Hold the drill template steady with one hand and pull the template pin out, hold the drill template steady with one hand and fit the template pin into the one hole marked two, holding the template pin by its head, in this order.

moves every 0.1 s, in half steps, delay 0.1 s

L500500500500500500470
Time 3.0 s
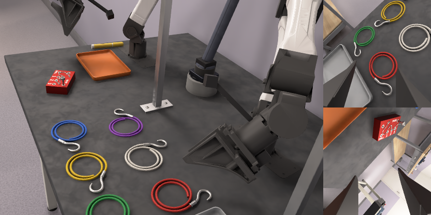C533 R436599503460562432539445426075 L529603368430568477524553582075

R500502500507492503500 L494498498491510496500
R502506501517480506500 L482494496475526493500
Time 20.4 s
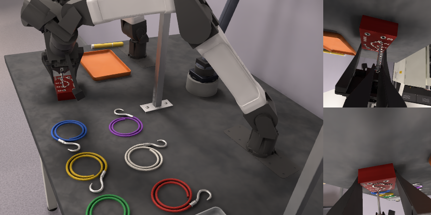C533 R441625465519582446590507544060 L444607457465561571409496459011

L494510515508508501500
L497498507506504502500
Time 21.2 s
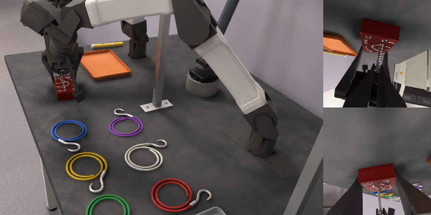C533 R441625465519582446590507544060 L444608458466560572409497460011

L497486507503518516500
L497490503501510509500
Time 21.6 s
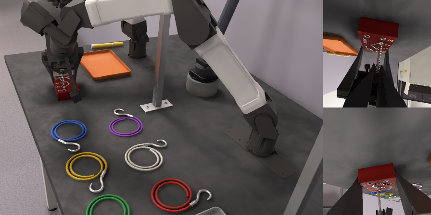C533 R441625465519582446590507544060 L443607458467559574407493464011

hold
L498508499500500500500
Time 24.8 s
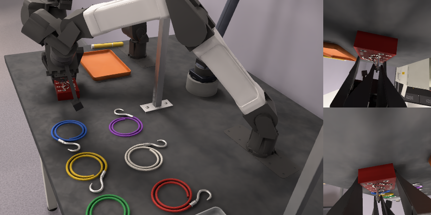C533 R442625465519582447590507544060 L443615458467560573408496461011

L486454503504500512500
L485450505503502514500
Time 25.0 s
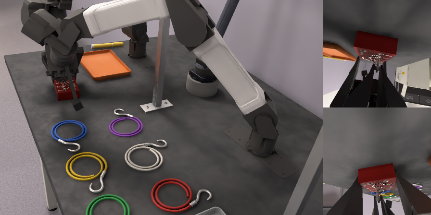C533 R442625465519582447590507544060 L443614458467560573408495461011

L485450505
hold
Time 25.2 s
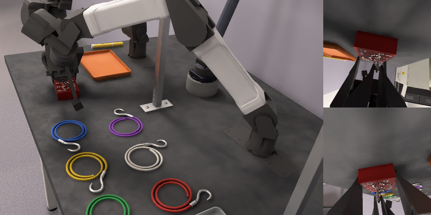C533 R442625465519582447590507544060 L443614458466560573408495462011

hold
R502504507504500500500 L490472503502500507500
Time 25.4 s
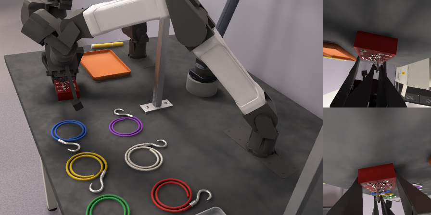C533 R442625465519582447590507544060 L443614458466560573408495462011

R498494499500500500515 L496488500500500504523
R499492497 L496492500501500503500
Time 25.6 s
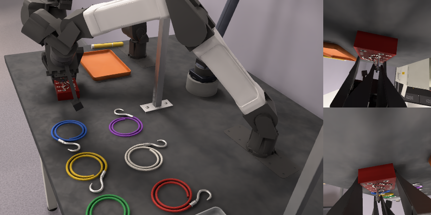C533 R442625465519582447590507544073 L443614458467560573408495462013

R499492497497500501500
L496492499
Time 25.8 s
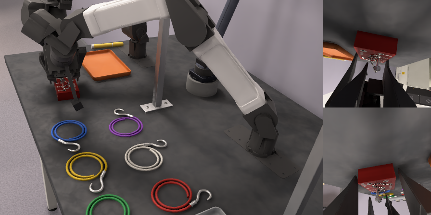C533 R442625465519582446590507544075 L443614458467560573408495462034

R498488499 L498486499501502503500
R503466510498496499500 L506456489500504504500
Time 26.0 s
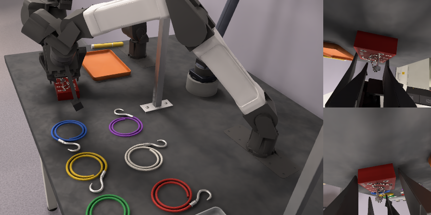C533 R441625465519582446590507544075 L443614458466560573408495462034

R506438524498492499500 L516422476502508505500
R498414540496492499500 L524396460
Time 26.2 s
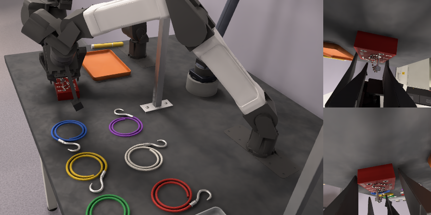C533 R442625466521583448590506544075 L444614457467560573408496462034

R481392551492494503500 L527374446503506510500
R471394555490496505500 L530374437505504510500
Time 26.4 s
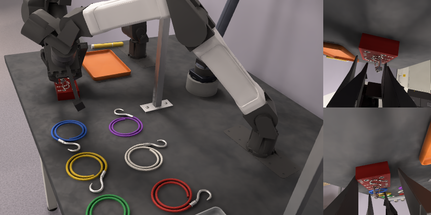C533 R441619469520583447589507545075 L445611454469561573407498463034

R473410554492498505500 L536390439505504508500
R485436546 L535418453504504506500
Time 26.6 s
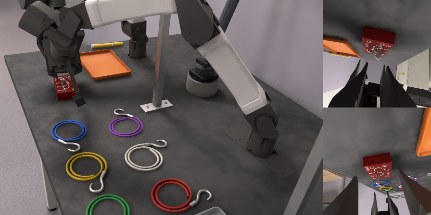C533 R437612473517582445590510543075 L446603449466560573408495462034

R494454532496496500500 L532448467
R499464519 L528470483
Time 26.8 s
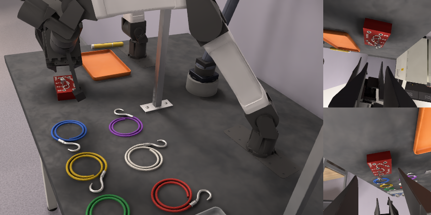C533 R436610476517582446590509543075 L447599446466559573408494461034

R500470506
hold
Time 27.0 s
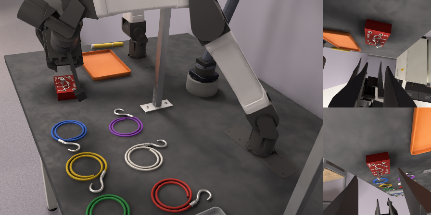C533 R437609478518582446590508543075 L449599445467560573408495462034

R497474497492498503500 L513476500503504503500
hold
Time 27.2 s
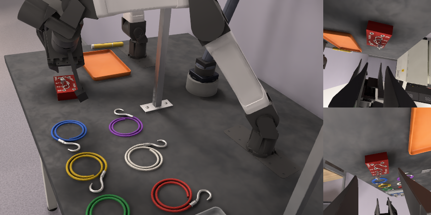C533 R437609478519582447589508544075 L449599445467560573408496462034

hold
hold
